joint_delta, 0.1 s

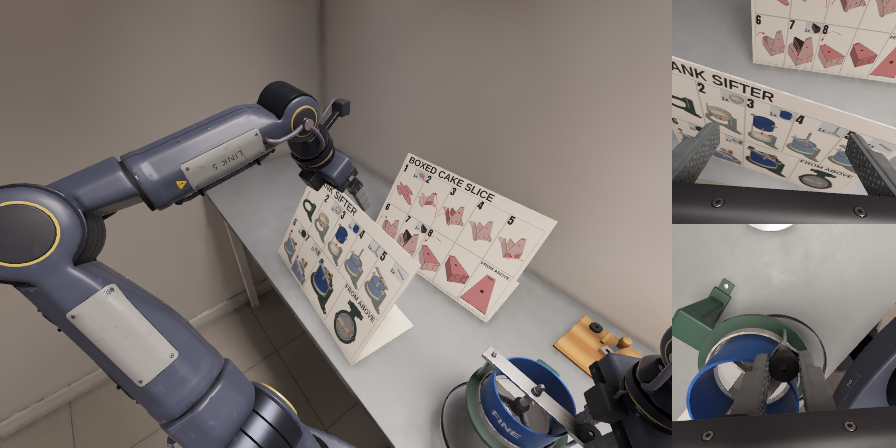R joints 27 7 49 116 154 -69 102, 341 -170 227, 0 0 -100, -92 -38 0, 25. L joints 94 22 111 95 137 -69 5, 460 329 358, 49 -9 -87, -17 -98 0, 110. Torso joints 581. Base. Head 35 42. Camera 40 48 722, 61 43 -67, 57 -82 0

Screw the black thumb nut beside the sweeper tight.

R466502467497502497760476 B500500500
